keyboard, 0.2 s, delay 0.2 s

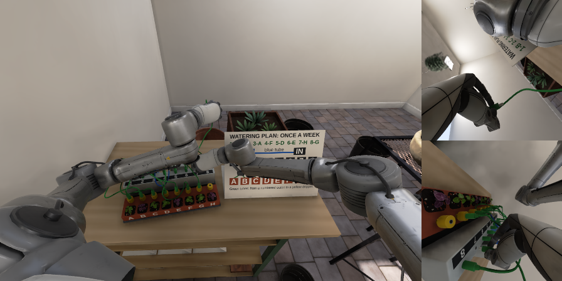R -62 584 489, -42 68 61, -86 -7 -51, 0, tips 17 40 133, 18 62 135, 7 48 68, -11 47 60. L -16 365 583, -17 31 93, -97 8 -21, 0, tips 18 -39 122, 19 -61 123, 7 -49 67, -11 -47 59. Base. Head 24 42. Camera 714, 0 67 74, 100 0 0

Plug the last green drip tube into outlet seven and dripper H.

R> f3
